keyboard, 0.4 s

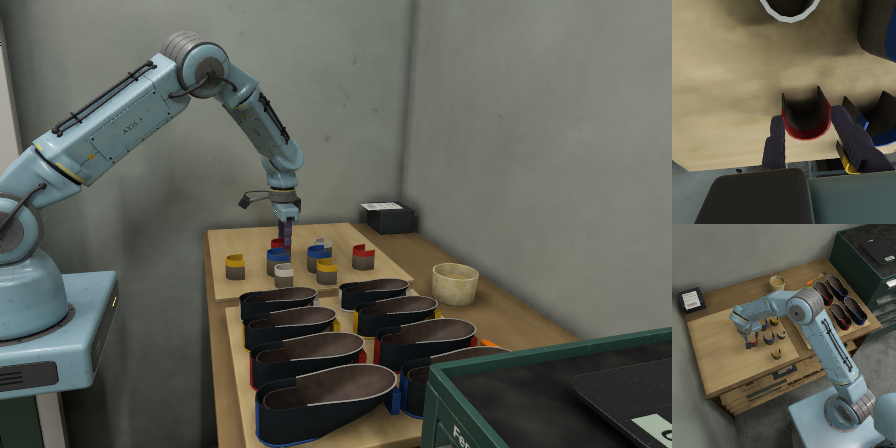R -123 350 1093, 0 100 -2, 35 -1 -94, 47. Camera 416, 1 28 96, 100 -3 0

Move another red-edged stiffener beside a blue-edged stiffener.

> r2 w2 z13
